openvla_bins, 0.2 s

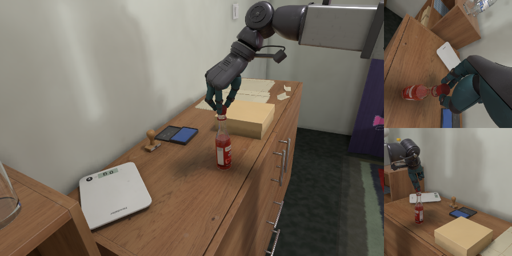R 82 -60 645, -1 75 67, -84 36 -41, 19, tips 14 29 122, 25 63 123, 6 63 123, -8 29 64, -17 31 56. Camera 457, -9 -88 -46

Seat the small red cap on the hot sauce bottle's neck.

127 128 130 107 136 117 12 128 126 129 128 129 128 128 128 128 128 128 128 128 128 128
